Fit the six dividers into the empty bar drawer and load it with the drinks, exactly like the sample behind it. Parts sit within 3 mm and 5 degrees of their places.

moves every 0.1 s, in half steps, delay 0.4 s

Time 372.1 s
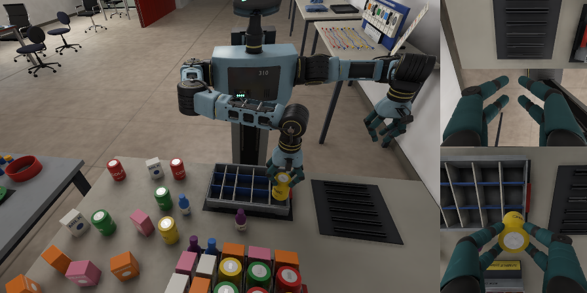C541 R540638365500600500599500484027t519479630i519522630m481524631r481477630e473582402 L620619392500600500402500518014t518515631i519485631m481484631r481515631e653593455

R497498502
R495498503
hold
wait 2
R497508502497500499500
R498522504496500498500t499518494i501468485m501466484r501534484
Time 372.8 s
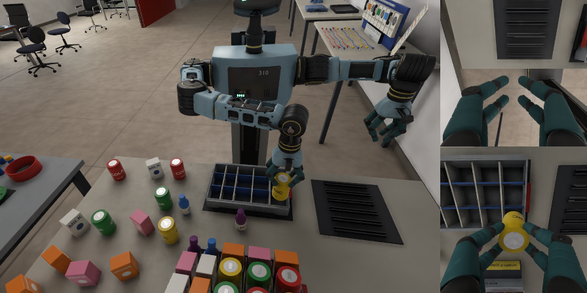C541 R540638365500600500599500484027t519479630i519522630m481524631r481477630e472582402 L620619392500600500402500518014t518515631i519485631m481484631r481515631e653593455

R498540504i501468485m501466483r501534484
R497552502i501468485m501466483r501534484
R498558501t499519493i501468485m501466483r501533484
R498558501i501469485m501466483r501533484e506526498
R499550503i501469485m501466483r501533484e509516499
R498536504i501469485m501466483r501533484e504514500
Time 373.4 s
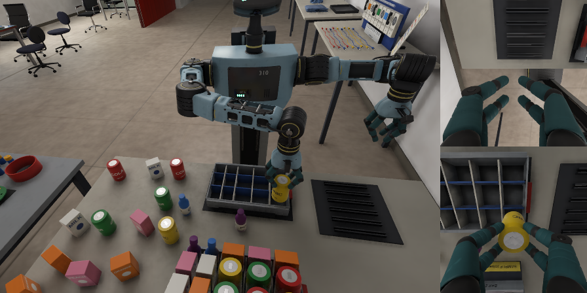C541 R540641365500600498599499484027t519479630i519522630m481523631r481477630e471584402 L620619392500600500402500518014t518515631i519485631m481484631r481515631e653593455

R498520504i501469485m501466483r501533484e506512498
Ri501469485m501466483r501533484e504504500
Ri501469485m501466483r501533484
Ri501469485m501466483r501533484
Ri501469485m501466483r501533484
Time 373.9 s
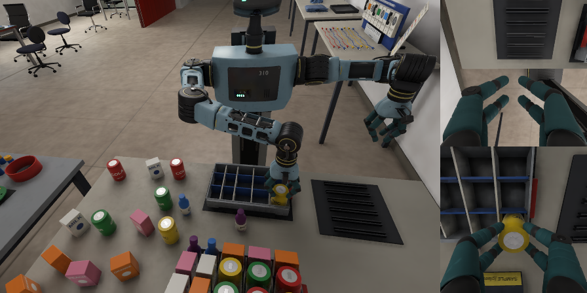C541 R540653365501600498599499484027t519479630i519522630m481523630r481477630e472588402 L620619392500600500402500518014t518515631i519485631m481484631r481515631e653594455

Ri502469485m501466483r501533484
R497500502t499510497i501483494m501482494r501518494
Rt500500501i500499500m500500499r500500499
Rt500498500i500502500m500502500r500498500
Rt500496500i500504500m500504500r500496500
Rt500494500i500505500m500505500r500495500
Rt500493500i500506500m500505500r500494500
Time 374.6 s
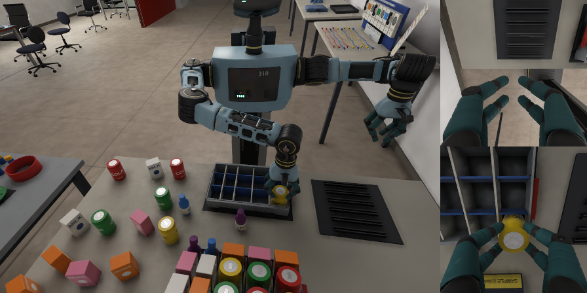C541 R540654365501600498599499484028t519478630i519523630m481524631r481476630e472589402 L620619392500600500402500518014t518515631i519485631m481484631r481515631e653594455

Rm500503500r500497500
R499498503t499498501i500502501r500499501
R499490503m500500501
R499474503
R491454497
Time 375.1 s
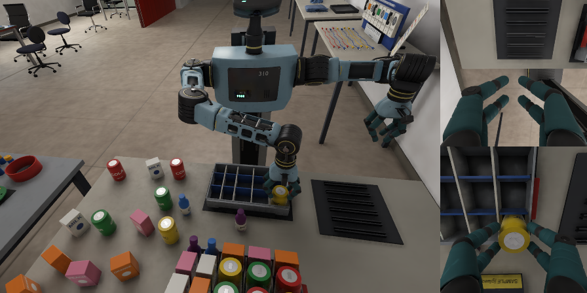C541 R540654365501600498599499484042t519471630i519529630m481530631r481470630e472589402 L620619392500600500402500518014t518515631i519485631m481484631r481515631e653594455

R478436488
R450440470
R419460448
R391482428501500502500
R377494417
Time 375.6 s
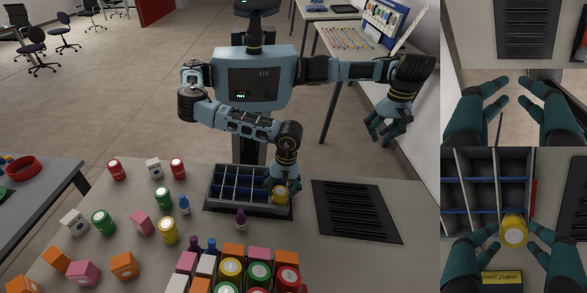C541 R539650365501600498599499484045t518470631i519530631m481531631r481469631e471587402 L620619392500600500402500518014t518515631i519485631m481484631r481515631e653594455

R377498420e458502501
R386498426501500502500e469498503
R404504440e481504500
R432512458e493510497
R458516475
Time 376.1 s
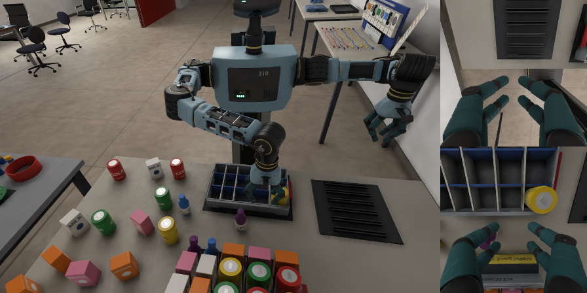C541 R521643352501600499599499484044t518470631i519530631m481531632r481469631e462585402 L620619392500600500402500518014t518515631i519485631m481484631r481515631e653594455

hold
hold
R498500501500500500500
hold
hold
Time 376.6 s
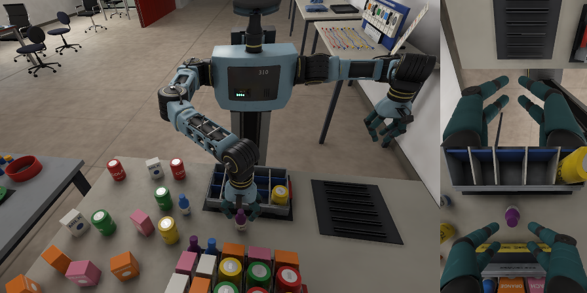C541 R505645342500600500599500484044t518470631i519530631m481531632r481469631e457586402 L620619392500600500402500518014t518515631i519485631m481484631r481515631e653593455

hold
Rt500506500i500494500m500494500r500505500
hold
Rt500506500i500494500m500494500r500506500
Rt500502499i500498499m500498499r500503499
Rt500506498i500491497m500491497r500509497
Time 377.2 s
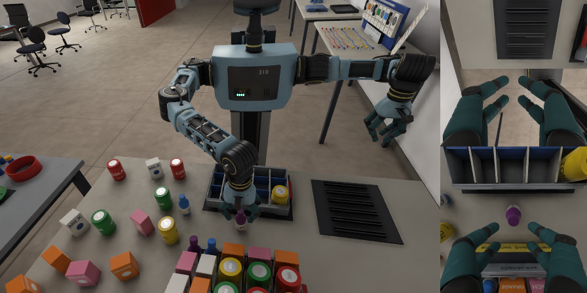C541 R505646341500600500599500484044t518470631i519530631m481531632r481469631e458587402 L620619392500600500402500518014t518515631i519485631m481484631r481515631e653593455

Rt500501500i500499500m500498500r500501500
Rt500505499i500492498m500492498r500508498
Rt500509497i500486496m500486496r500514496
R498502504t500499501i500502501m500502501r500499501
R498514504i500506502m500506502
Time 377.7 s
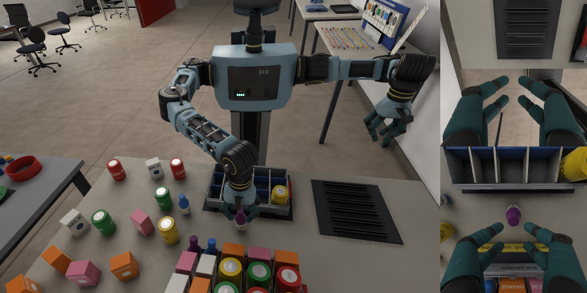C541 R505646341500600500599500484029t518477631i519523631m481523631r481477630e458587402 L620619392500600500402500518014t518515631i519485631m481484631r481515631e653593455

R498528504
R498536504
R498534504
R498522504
hold
